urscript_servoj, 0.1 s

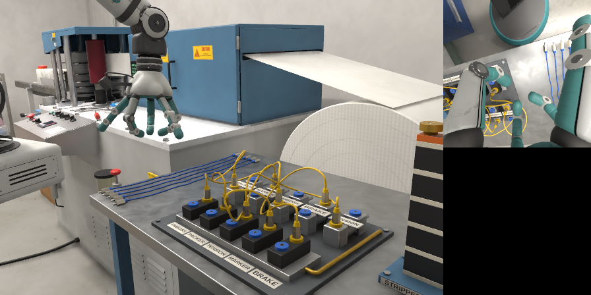R joints 26 -1 131 -5 57 -24, 356 -163 994, -14 -1 -99, 99 3 -14, 41, tips 0 -29 133, 113 -37 129, 17 23 133, -17 23 133, -112 -37 129. Torso joints 654. Base. Camera -288 -756 1189, 82 50 -26, 51 -86 -3
servoj([0.4514, -0.0134, 2.2866, -0.0888, 0.9943, -0.4275])
rq_move(189)
set_thumb([0.000, -0.029, 0.133])
set_index([0.113, -0.037, 0.129])
set_middle([0.017, 0.023, 0.133])
set_ring([-0.017, 0.023, 0.133])
set_little([-0.112, -0.037, 0.129])
set_torso([0.654])
set_base([0.000, 0.000, 0.0000])

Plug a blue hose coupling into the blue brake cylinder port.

servoj([0.3174, -0.0107, 2.3179, -0.0451, 1.0220, -0.1719])
rq_move(188)
set_thumb([0.000, -0.028, 0.133])
set_middle([0.016, 0.023, 0.133])
set_little([-0.113, -0.037, 0.129])
set_base([0.000, 0.000, 0.0002])
